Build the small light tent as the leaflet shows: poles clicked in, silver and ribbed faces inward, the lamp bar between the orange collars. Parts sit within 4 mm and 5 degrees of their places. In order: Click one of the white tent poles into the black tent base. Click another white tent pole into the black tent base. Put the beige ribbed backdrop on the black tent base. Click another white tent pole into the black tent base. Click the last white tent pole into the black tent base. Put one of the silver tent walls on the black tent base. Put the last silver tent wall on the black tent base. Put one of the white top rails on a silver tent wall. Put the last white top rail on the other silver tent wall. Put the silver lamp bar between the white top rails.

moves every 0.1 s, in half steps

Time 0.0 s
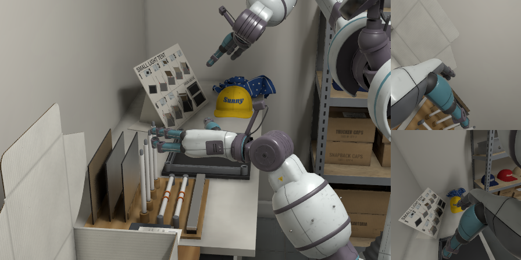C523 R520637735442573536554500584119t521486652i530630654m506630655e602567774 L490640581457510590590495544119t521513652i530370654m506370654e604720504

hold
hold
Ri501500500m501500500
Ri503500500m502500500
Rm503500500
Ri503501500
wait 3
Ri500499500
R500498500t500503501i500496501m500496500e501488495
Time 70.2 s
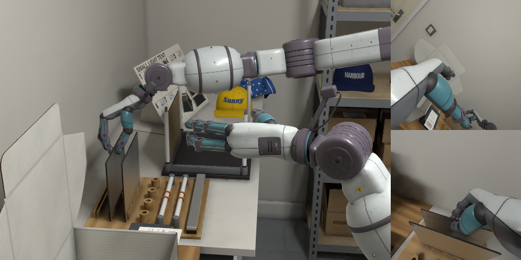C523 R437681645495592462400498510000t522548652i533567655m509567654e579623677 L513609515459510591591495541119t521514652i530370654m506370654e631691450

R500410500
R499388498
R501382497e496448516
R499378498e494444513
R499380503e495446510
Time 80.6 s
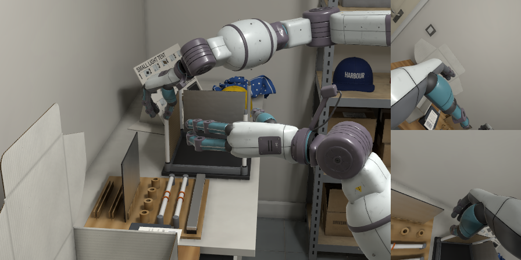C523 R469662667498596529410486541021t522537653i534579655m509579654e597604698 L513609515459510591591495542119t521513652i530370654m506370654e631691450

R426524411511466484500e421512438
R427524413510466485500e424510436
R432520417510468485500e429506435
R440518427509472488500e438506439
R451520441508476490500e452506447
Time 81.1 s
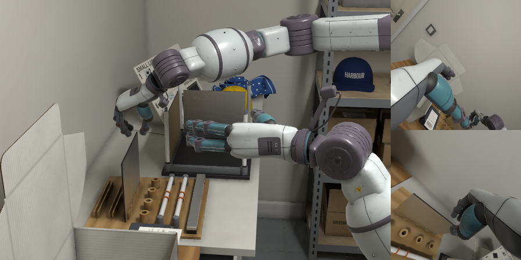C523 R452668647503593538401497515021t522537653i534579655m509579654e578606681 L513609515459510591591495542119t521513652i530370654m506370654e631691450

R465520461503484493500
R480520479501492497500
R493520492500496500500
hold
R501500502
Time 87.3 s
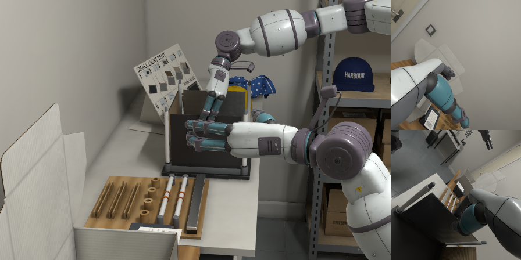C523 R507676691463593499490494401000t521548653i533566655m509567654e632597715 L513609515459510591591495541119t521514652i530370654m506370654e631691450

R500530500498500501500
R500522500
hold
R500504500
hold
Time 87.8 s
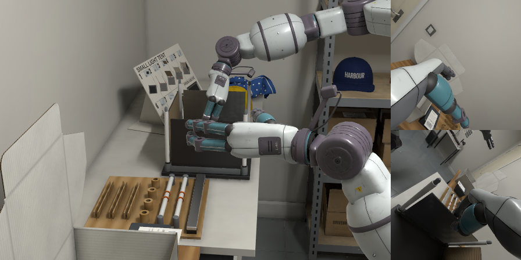C523 R507680691462592498490493401000t521548653i533566654m509567654e632598715 L513609515459510591591495541119t521513652i530370654m506370654e631691450

hold
R500502500t501511497i499494498m499496498
R500500500t500499500i500499500m500499500
Ri500501500m500501500
hold
Rt500500499i500501500m500501500
Ri500501500m500501500
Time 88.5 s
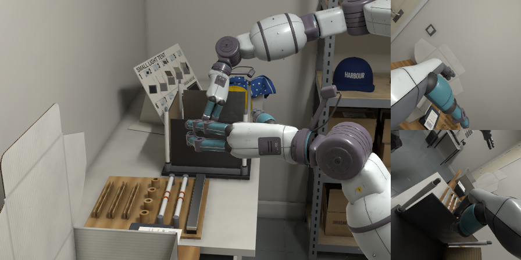C523 R507680691462593498490494401003t521545653i533568655m509568654e632598715 L513609515459510591591495541119t521513652i530370654m506370654e631691450

Rt500496500i500506500m500506500
Rt501491500i500512499m500510500
Ri500510500
Rt500496500
R500496500
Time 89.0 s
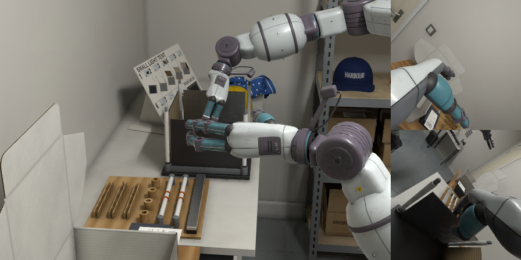C523 R507680691462593498490494401021t521537653i533579655m509578654e632598715 L513609515459510591591495541119t521514652i530370654m506370654e631691450

R500468500t500497500i500504500m500504500
R498434501
R496402498499504498500t500497501
R495396491496510498500
R486420480493522497500
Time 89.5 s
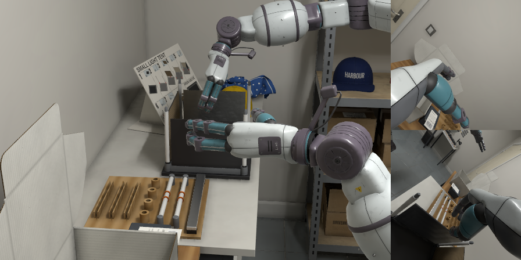C523 R506661690463593498485492401028t521534653i533582655m509582654e635594716 L513609515459510591591495541119t521513652i530370654m506370654e631691450

R480460475491532496500
R475498470489538497500
R474516472487538498500
R475526470488538500500
R476528468488538500500
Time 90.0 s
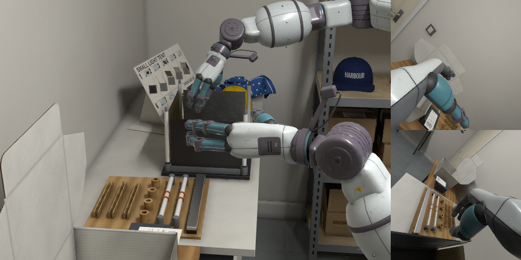C523 R500661683465594501454484412028t521534654i533582655m509582654e636593716 L513609515459510591591495541119t521513652i530370654m506370654e631691450

R478530467490540499500
R478534464489540497500
R479538461489538497500e492502498
R479542461489538497500e486500497
R481542460490536499500
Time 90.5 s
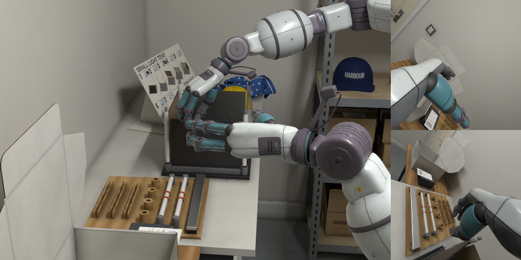C523 R494670674470595503427479434028t521534654i533582655m509582654e634594716 L513609515459510591591495541119t521513652i530370654m506370654e631691450

R483542459490534499500
R486546457490532499500
R486546457493530500500e479524492
R488546456493530500500e480536491
R488554453492532498500e478550487
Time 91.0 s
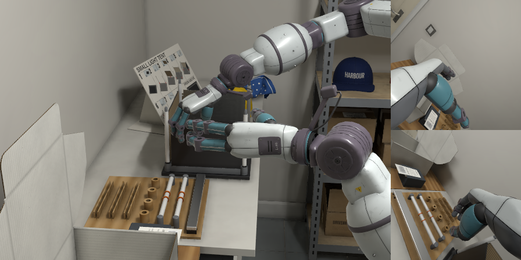C523 R491681663472596504412476458028t521534654i533582655m509582654e629599714 L513609515459510591591495541119t521513652i530370654m506370654e631691450

R487560452492534498500e474558483
R485566444490536499500
R485572439490538499500
R488576437490538499500
R490576436492536498500
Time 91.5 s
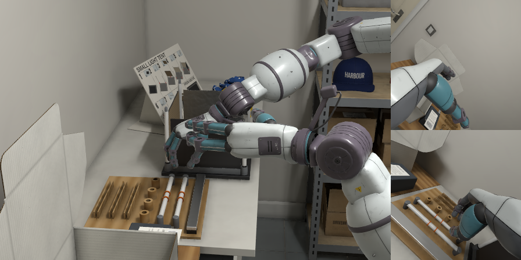C523 R487697649475597503404476490028t521534654i533582655m509582654e621615708 L513609515459510591591495541119t521513652i530370654m506370654e631691450

R492568444493532497500
R493558453495526499500
R494542466497520499500e477542474
R497532476497514499500
R497516488
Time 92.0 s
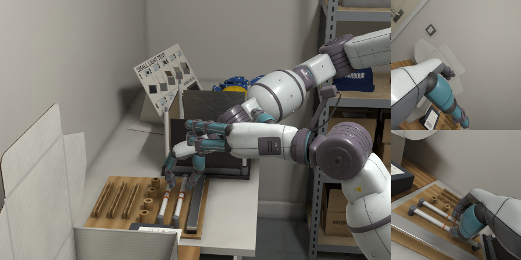C523 R486708640477597502403477509028t521534654i533582655m509582654e615628701 L513609515459510591591495541119t521513652i530370654m506370654e631691450

R501510495
hold
hold
hold
R498518501t500504499i500498500m500498500
R498536501501502502500t500507499i500495500m500496500
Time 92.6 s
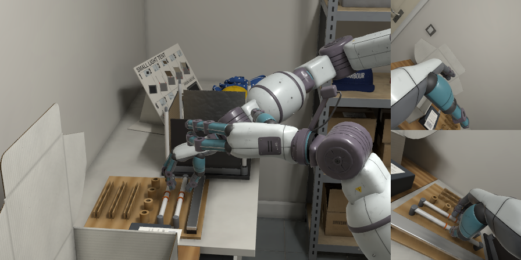C523 R486710640477597503403477509027t521534653i533582655m509582654e615630700 L513609515459510591591495541119t521514652i530370654m506370654e631691450

R500548500t500506500m500496500
R500542500i500495500m500496500
R498526501500500500500t500503500i500495500m500496500
Rt500504500i500495500m500496500
Rt501500500i500495500m500501500
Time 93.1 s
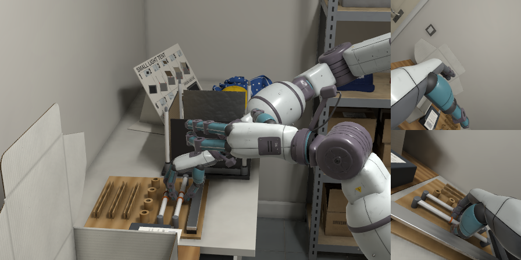C523 R485718640477597503403477510015t521540653i534575655m509576654e614634698 L513609515459510591591495541119t521513652i530370654m506370654e631691450

Rt500503499i500499499m500499499
Rt501509497i499497498m500497498
Rt501511497m500496499
hold
Ri500496499
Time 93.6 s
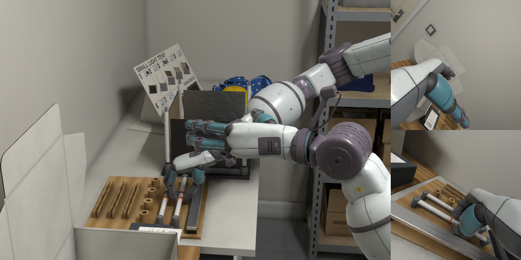C523 R485718640477597503403477510012t522542653i533574654m509576654e614634698 L513609515459510591591495541119t521513652i530370654m506370654e631691450

Rt500508498m499495498
hold
hold
R500466500
R500430500e501462518
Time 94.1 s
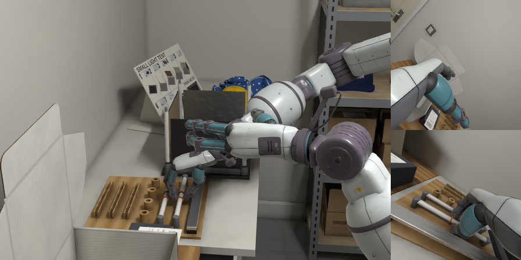C523 R486717640477597503403477510013t522542653i534574654m509576654e614634698 L513609515459510591591495541119t521513652i530370654m506370654e631691450

R498396501t500509497e501446525
R502390499t501511497i499496499m500495498
R503388501t500509497
R500384504500502500500t500510497
R506386517500506500500t501512497i499495499m500494498
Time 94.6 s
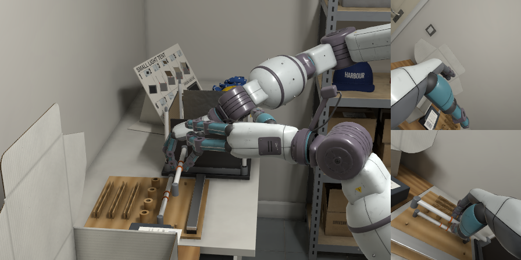C523 R486689640476597503403476510012t521542653i533574654m509576654e616621704 L513609515459510591591495541119t521513652i530370654m506370654e631691450

R513392530499512498500t501512496i499495498e516446523
R519398547499518498500t501513496i499494498m499493497
R525408562499524498500
R534424575502530499500
R537434585500534500500
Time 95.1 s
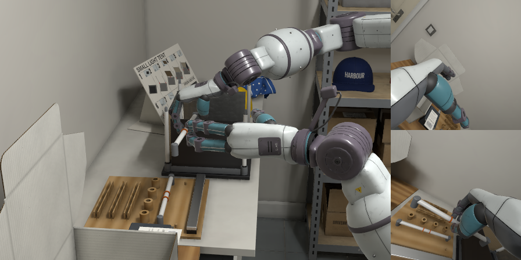C523 R491665653477597507406476526011t522543653i533573654m509576654e623609710 L513609515459510591591495541119t521513652i530370654m506370654e631691450

R539446593500536500500
R538454598499538498500
R536460599501540497500
R534464603502540499500
R530470605502540499500
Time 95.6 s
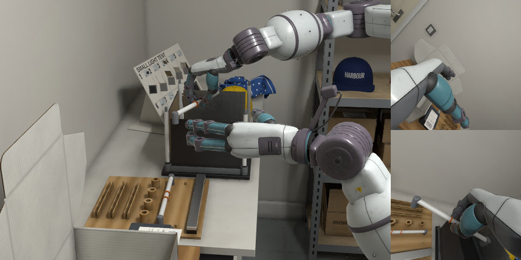C523 R501654677481597513420477555011t522543653i533573654m509576654e633600715 L513609515459510591591495541119t521513652i530370654m506370654e631691450

R528476609502540499500t500510497i500496499
R525480608500540500500t500511497
R524486609500540500500t500512496i500495498
R519492610502542499500e507486503
R516498612502542499500
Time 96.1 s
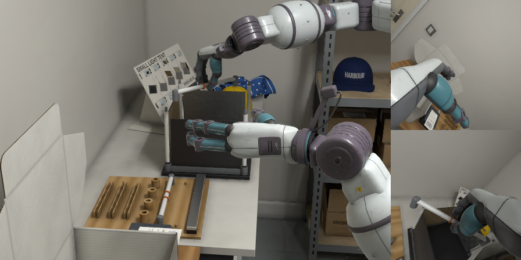C523 R508649705486597518443477579011t521543653i533573654m509576654e638595717 L513609515459510591591495541119t521514652i530370654m506370654e631691450

R513502611502540499500
R512508614502540499500
R512512614502540499500
R511514615502540499500
R511512615502540499500
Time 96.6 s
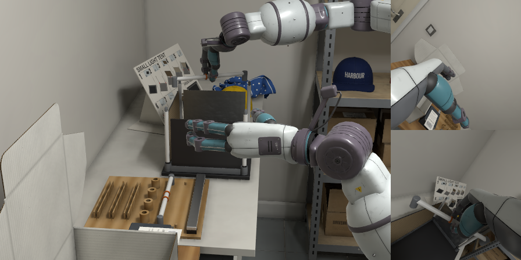C523 R511651733494598521473478594011t521543653i533573654m509576654e636596716 L513609515459510591591495541119t521514652i530370654m506370654e631691450

R508510614503540501500
R508512607503538501500
R508512603503536501500
R507510586503530501500e465512488
R504508570503524501500
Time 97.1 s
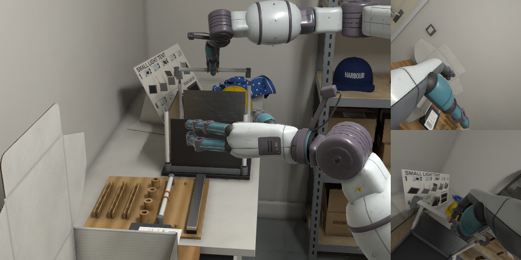C523 R514653759500598522504478597011t521543653i533573654m509576654e629601713 L513609515459510591591495541119t521513652i530370654m506370654e631691450

R503510545503516501500
R502514527502510499500
hold
R498504504t499508498i500498500m500494498
hold
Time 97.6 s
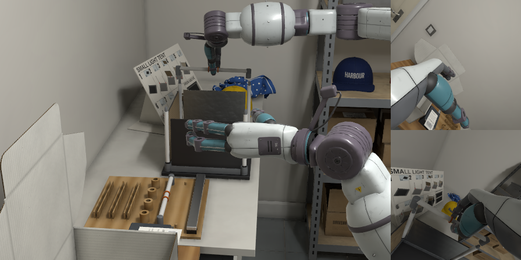C523 R515655766502597522512478597012t521542653i533573654m509576654e625602712 L513609515459510591591495541119t521513652i530370654m506370654e631691450

hold
hold
R502506499503502501500
R503510498505504497500
R503516498505506497500
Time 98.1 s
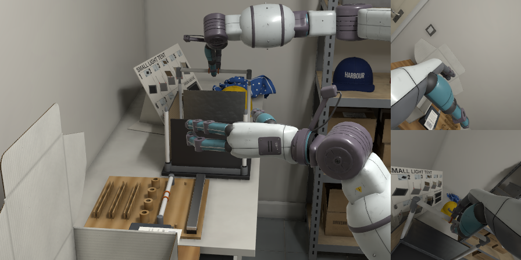C523 R515657765504597525513475596012t521542653i534573654m509576654e625603712 L513609515459510591591495541119t521514652i530370654m506370654e632691450

R503516501503504498500
R503520501502502499500
R502522499
R502524499
R500524500
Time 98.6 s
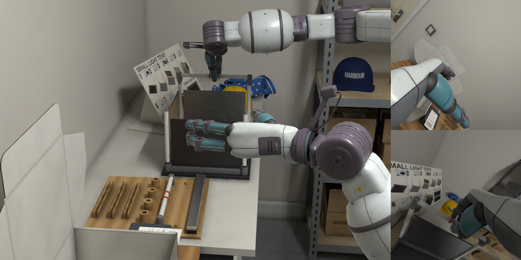C523 R516662766505597526515474595012t521542653i534573654m509575654e624605711 L513609515459510591591495541119t521513652i530370654m506370654e631691450

R500518500
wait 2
R498502501t500504499i500499500m500497499
R498500501t499500500i500499500m500499500
Rt500499500i500501500m500501500
hold
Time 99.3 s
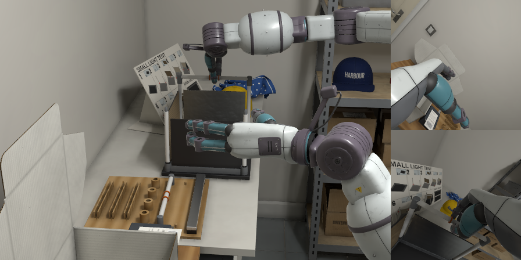C523 R515663766505597526515474595015t521540653i534574655m509577654e623606711 L513609515459510591591495541119t521513652i530370654m506370654e632691450

Rt500499500i500502500m500501500
Ri500502500m500501500
Rt500495500i500506500m500505500
Rt500494500i500507500m500506500
Rm500504500
hold
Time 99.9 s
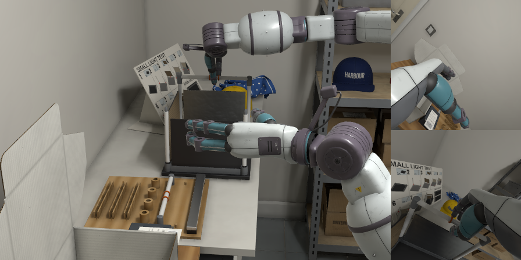C523 R515663766505597526514474595027t521535653i534581655m509582654e623606711 L513609515459510591591495541119t521513652i530370654m506370654e631691450

R500494500
R501466497
R498436489500498500500
R492434456500486500500
R487460419500474500500
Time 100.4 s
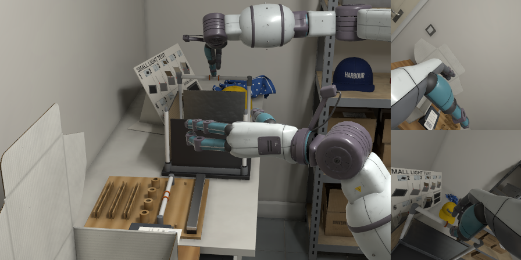C523 R515653763503597526511474596028t521534653i534582655m509583654e625603712 L513609515459510591591495541119t521513652i530370654m506370654e631691450

R483490394499466498500e529482513
R481504386499464498500e522484510
R478512382499464498500
R480514381497462499500
R480518381497462499500
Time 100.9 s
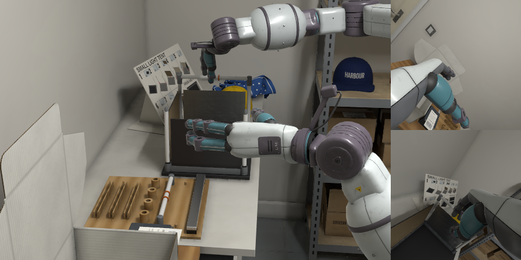C523 R510653735496596527482473595028t521534653i534582655m509583654e631600714 L513609515459510591591495541119t521513652i530370654m506370654e631691450

R480518384497462499500
R477522383497462499500
R474528387497460499500
R473534388497460499500
R470538392497460499500e484512493
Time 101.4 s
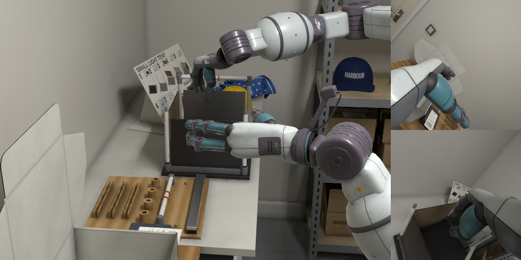C523 R503659706489596524451474583028t521534653i534582655m509583654e630603714 L513609515459510591591495541119t521513652i530370654m506370654e631691450

R469544393498460501500
R466546397498460501500
R465556399497462499500
R463560403497462499500
R461566407498460501500
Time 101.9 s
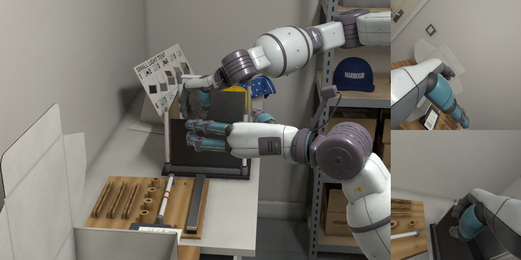C523 R495671680482597518427475563028t521534653i534582655m509583654e624609711 L513609515459510591591495541119t521514652i530370654m506370654e631691450

R458570411498460501500
R459572415498462501500e469534479
R458574418498462501500e468534477
R456576419497462502500e466536474
R456578419497462502500
